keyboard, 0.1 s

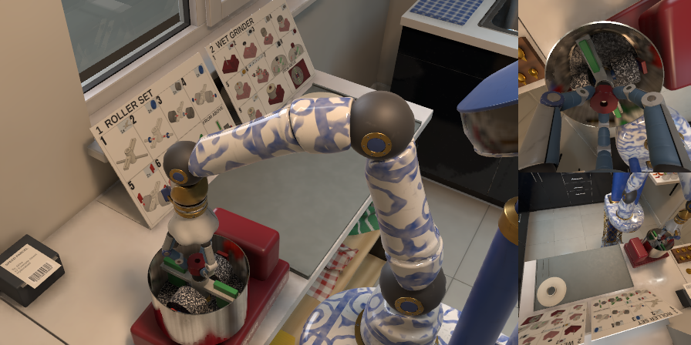R -112 876 701, 2 100 -2, 99 -1 12, 31, tips 0 -24 146, 19 11 145, -22 11 146. Base. Camera 1961, 1 67 74, 100 -1 0

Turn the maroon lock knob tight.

> x13 thumb 0 -7 3 index 8 3 4 middle -8 6 5
